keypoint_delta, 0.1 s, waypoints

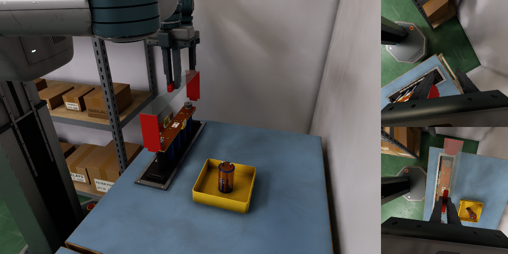R -62 309 773, 1 100 0, 94 -1 -33, 13. L -33 379 1027, 0 100 0, 68 0 74, 70. Base. Camera 557, -2 52 86, 100 3 0

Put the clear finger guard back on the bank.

R497558504511499497487500505 L501500499500500500499500501 B500499500
